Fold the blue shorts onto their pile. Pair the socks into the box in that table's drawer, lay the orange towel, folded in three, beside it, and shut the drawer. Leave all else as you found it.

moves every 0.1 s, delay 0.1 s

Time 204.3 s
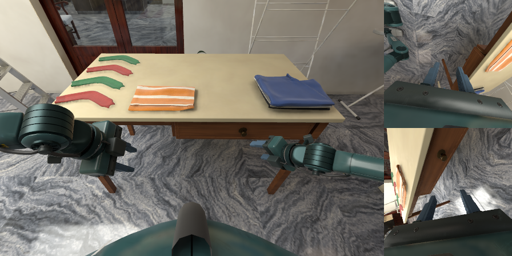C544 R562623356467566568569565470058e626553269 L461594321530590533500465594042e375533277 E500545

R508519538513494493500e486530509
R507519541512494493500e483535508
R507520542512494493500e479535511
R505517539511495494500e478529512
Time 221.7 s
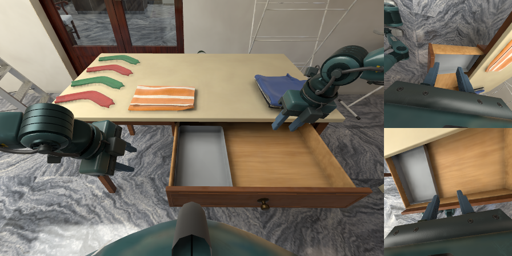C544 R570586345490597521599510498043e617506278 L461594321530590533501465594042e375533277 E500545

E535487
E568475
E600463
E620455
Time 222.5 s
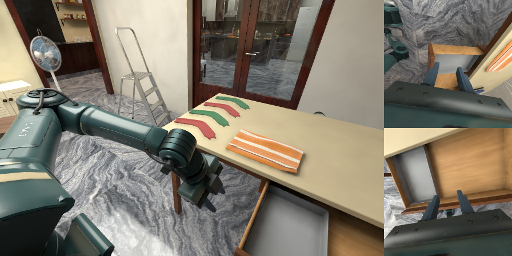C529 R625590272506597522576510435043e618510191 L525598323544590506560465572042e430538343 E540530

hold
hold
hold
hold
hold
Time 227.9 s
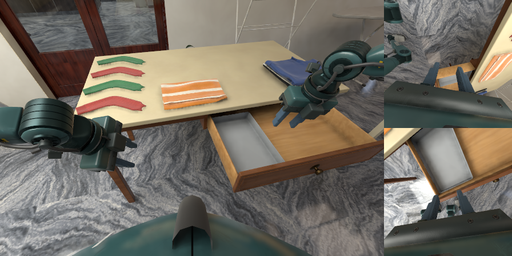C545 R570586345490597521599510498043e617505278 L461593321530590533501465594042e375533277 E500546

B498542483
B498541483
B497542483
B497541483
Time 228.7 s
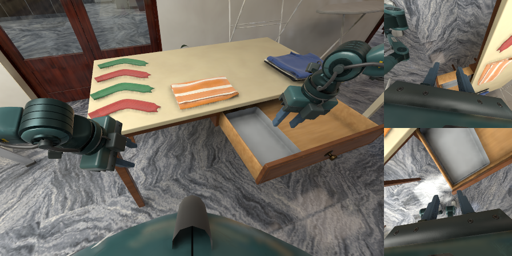C545 R570586345490597521599510498043e617505278 L461593321530590533501465594042e375533277 E500546

B497539484
B497538484
B498537485
B498536485
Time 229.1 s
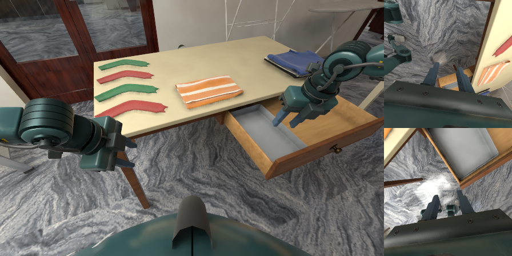C545 R570586345490597521599510498043e617505278 L461593321530590533501465594042e375533277 E500546

B498535485
B497534485
B498533486
B498531487
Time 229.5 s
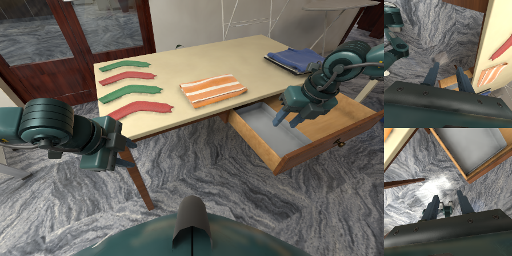C545 R570586345490597521599510498043e619505279 L461593321530590533501465594042e376533277 E500546

B498530488
B498529488
B498528489
B498526489
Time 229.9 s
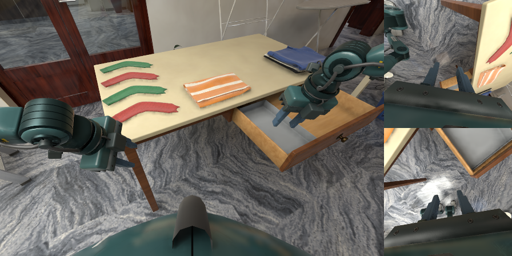C545 R570586345490597521599510498043e618505279 L461593321530590533501465594042e376533277 E500546

B498524490
B499523491
B499521492
B499519492
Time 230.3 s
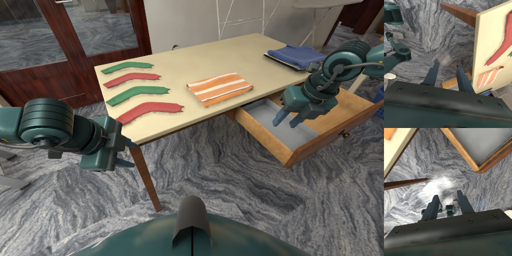C545 R570586345490597521599510498043e617505278 L461593321530590533501465594042e375533277 E500546

B498517492
B499515493
B499513495
B499512496
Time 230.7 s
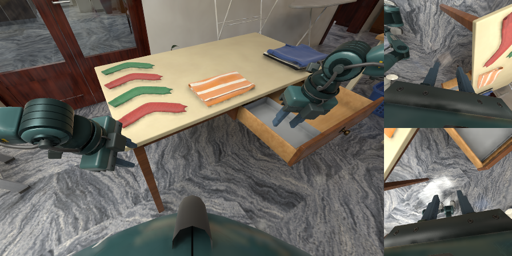C545 R570586345490597521599510498043e617505278 L461593321530590533501465594042e375533277 E500546

B499510496
B499508496
B500506497
B500504499
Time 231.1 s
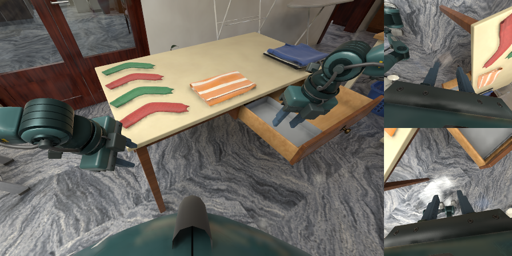C545 R570586345490597521599510498043e617505278 L461593321530590533501465594042e375533277 E500546

hold
B500501499
B500502498
B500504497
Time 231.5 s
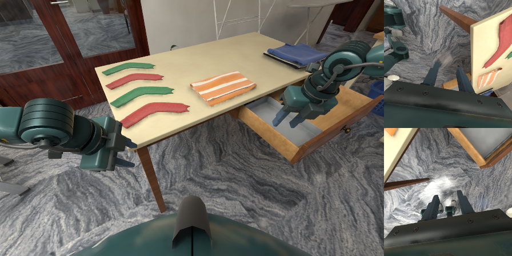C545 R570586345490597521599510498043e617505278 L461593321530590533501465594042e374533277 E500546

B499507496
B499510494
B499512492
B499514491
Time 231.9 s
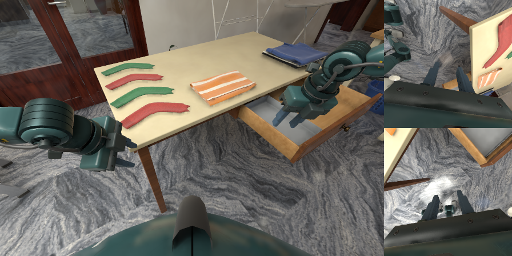C545 R570586345490597521599510498043e617505278 L461593321530590533501465594042e375533277 E500546

B499515490
B499517488
B499520487
B499522486
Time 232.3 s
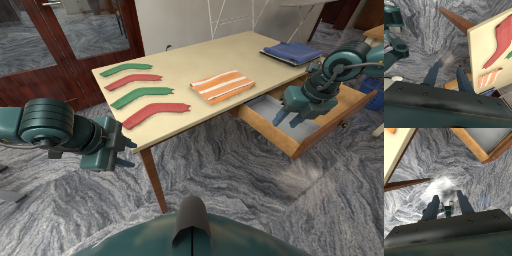C545 R570586345490597521599511498043e617505278 L461593321530590533501465594042e374533277 E500546

B499524484
B498525483
B498527482
B498529481
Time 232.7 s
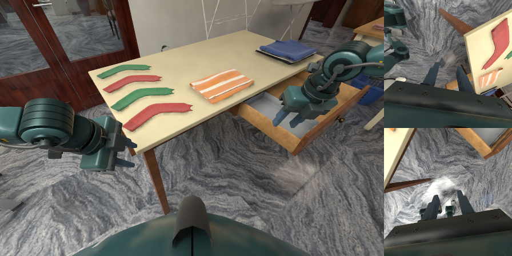C545 R570586345490597521599510498043e618505279 L461593321530590533501465594042e376533276 E500546

B499530480
B498532479
B498534478
B498534478
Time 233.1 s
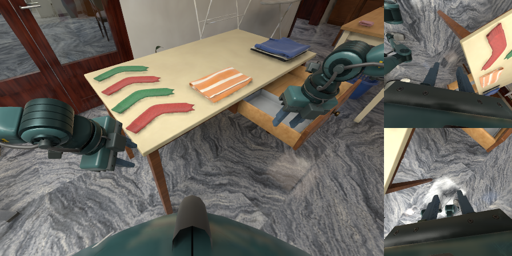C545 R570586345490597521599510498043e617505278 L461593321530590533501465594042e375533277 E500546

B498535477
B498536476
B498538475
B498539474
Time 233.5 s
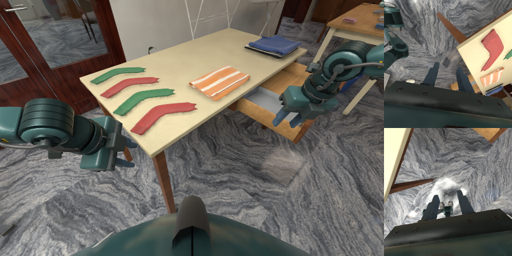C545 R570586345490597521599510498043e617505278 L461593321530590533501465594042e375533277 E500546

B498540474
B498540473
B498541473
B498541473
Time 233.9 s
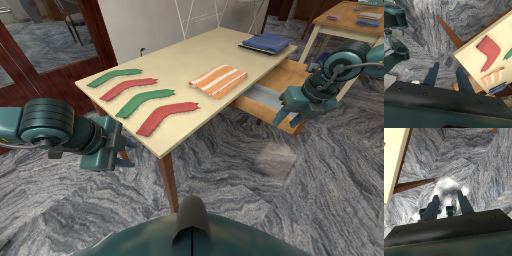C545 R570586345490597521599510498043e617505278 L461593321530590533501465594042e375533277 E500546

B498542473
B498542473
B498541473
B498541472
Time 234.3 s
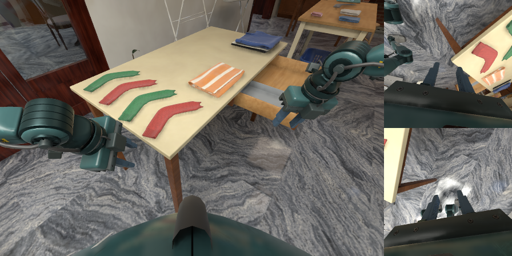C545 R570586345490597521599510498043e617505278 L461593321530590533501465594042e375533277 E500546

B498541472
B498541473
B498541474
B498540474
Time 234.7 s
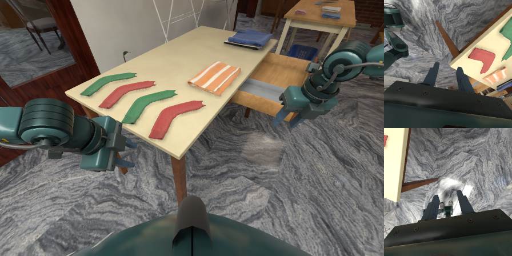C545 R570586345490597521599510498043e617505278 L461593321530590533501465594042e375533277 E500546

B498539474
B498538475
B498537476
B498537476
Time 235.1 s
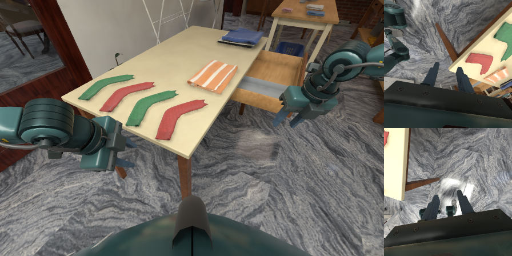C545 R570586345490597521599510498043e617505278 L461593321530590533501465594042e375533277 E500546

B498536476
B499534477
B499532479
B498531479
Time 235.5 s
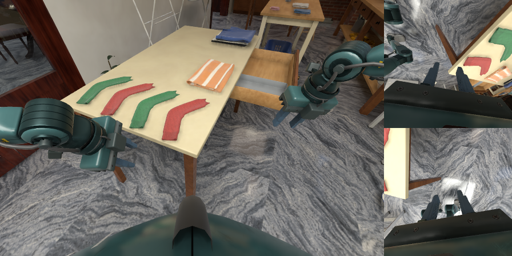C545 R570586345490597521599510498043e617505278 L461593321530590533501465594042e375533277 E500546

B498529481
B498528481
B499527483
B499525484
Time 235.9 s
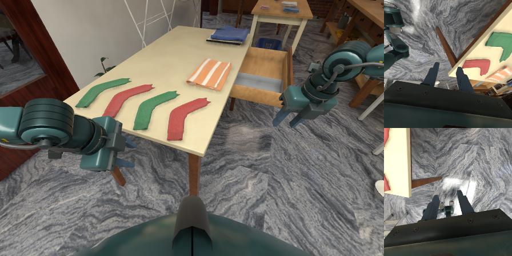C545 R570586345490597521599510498043e617505278 L461593321530590533501465594042e375533277 E500546

B499523485
B498520486
B498519488
B499516489
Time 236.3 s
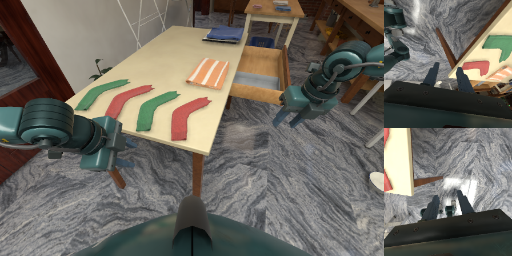C545 R570586345490597521599510498043e617505278 L461593321530590533501465594042e375533277 E500546

B499514490
B499512492
B499511494
B500508495
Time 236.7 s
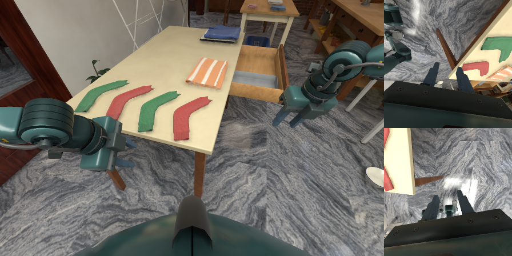C545 R570586345490597521599510498043e617505278 L461593321530590533501465594042e375533277 E500546

B500506496
hold
B500502499
B501502499
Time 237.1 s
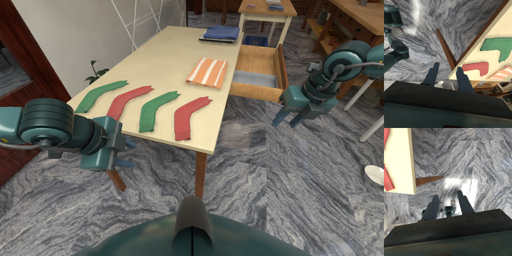C545 R570586345490597521599510498043e617505278 L461593321530590533501465594042e375533277 E500546

B502505498
B504508497
B506512495
B507516494
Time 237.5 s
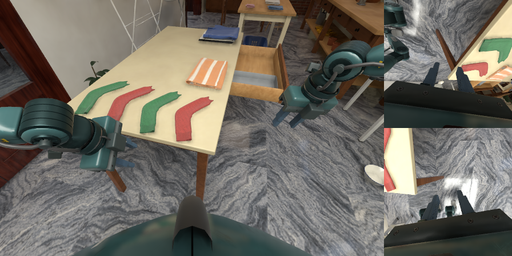C545 R570586345490597521599510498043e617505278 L461593321530590533501465594042e375533277 E500546

B509519493
B510521492
B512524491
B513526490
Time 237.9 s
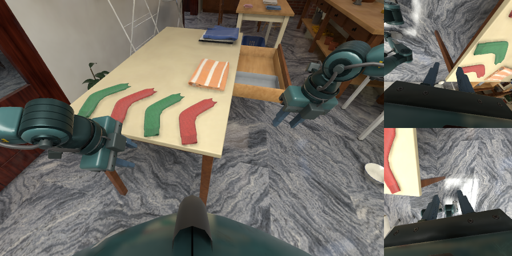C545 R570586345490597521599511498043e617505278 L461593321530590533501465594042e374533277 E500546

B514529489
B515531488
B516533487
B517535486
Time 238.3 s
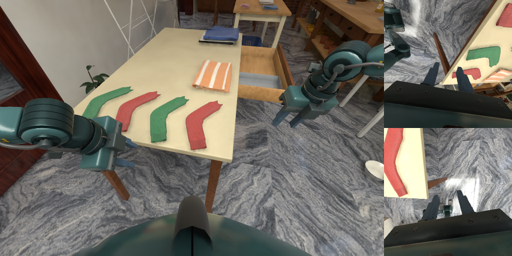C545 R570586345490597521599510498043e617505278 L461593321530590533501465594042e375533277 E500546

B518537486
B519538486
B519539485
B519540484
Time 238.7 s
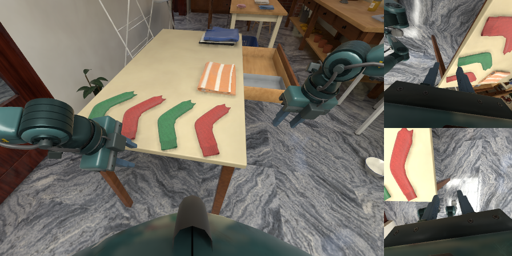C545 R570586345490597521599510498043e617505278 L461593321530590533501465594042e375533277 E500546

B519540485
B520540485
B520540485
B519539485
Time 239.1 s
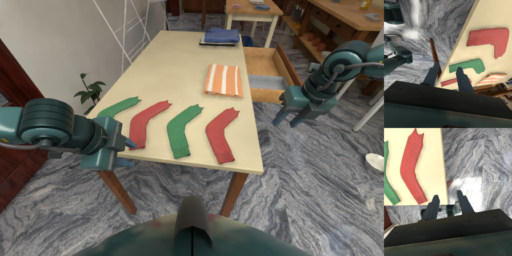C545 R570586345490597521599510498043e617505278 L461593321530590533501465594042e375533277 E500546

B519538485
B518537486
B517536486
B516534487
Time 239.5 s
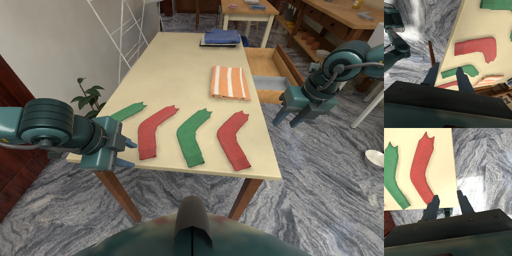C545 R570586345490597521599510498043e617505278 L461593321530590533501465594042e375533277 E500546

B516532488
B515530489
B513527489
B512525490
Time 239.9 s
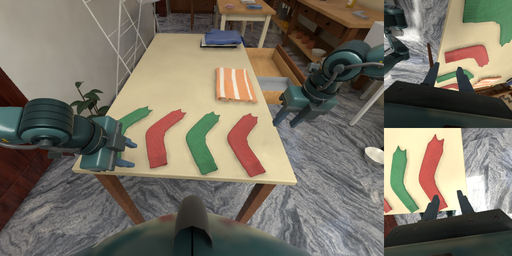C545 R570586345490597521599510498043e618505278 L461593321530590533501465594042e376533276 E500546

B511522491
B510520493
B508517494
B506513495
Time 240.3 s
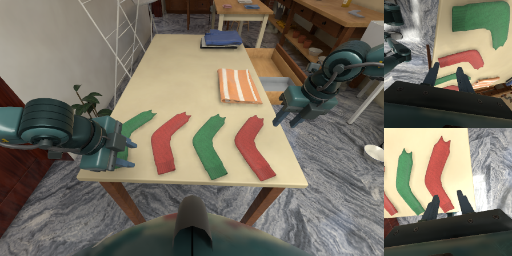C545 R570586345490597521599510498043e617505278 L461593321530590533501465594042e375533277 E500546

B504510496
B503507497
hold
hold
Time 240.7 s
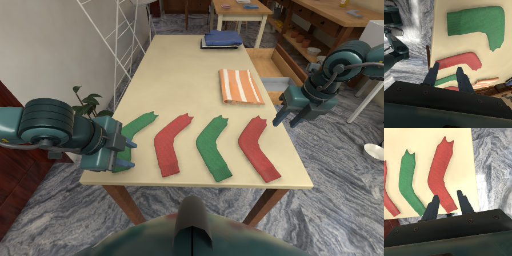C545 R570586345490597521599510498043e617505278 L461593321530590533501465594042e375533277 E500546

hold
L496503502498500500500
L491506504495499499500
L486510507492498499500
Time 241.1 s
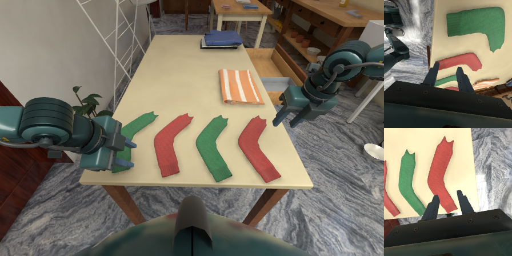C545 R570586345490597521599510498043e617505278 L459595322530590530500469595042e374533276 E500546

L482513509490498499496
L476517512488498499500
L473518513486498498500
L475517512487498498500
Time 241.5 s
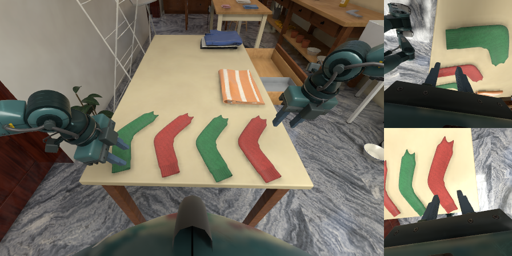C545 R570586345490597521599510498043e617505278 L452600326531594517497483598038e373534275 E500546

L478514510489498499500
L484510508491499500500
L489507506494499500497
L494504503497499500497
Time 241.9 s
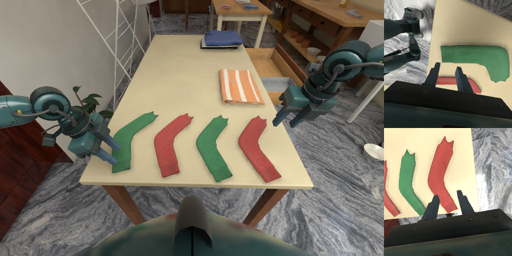C545 R570586345490597521599510498043e617505278 L443606330532595502495499600034e374536276 E500546

hold
L500500500
hold
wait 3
R503499500500502500500
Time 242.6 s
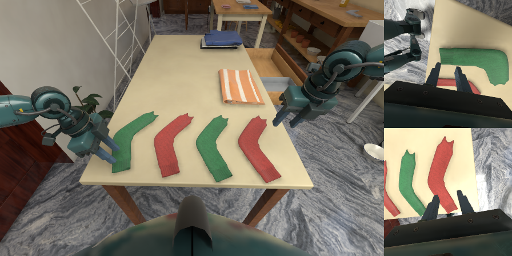C545 R570586345490597521599510498043e617505278 L442606331532595502494500600035e374536276 E500546

R508498500500504501500
R513496500500507502500
R518495499501511503500
R523494498501514504500e511501482
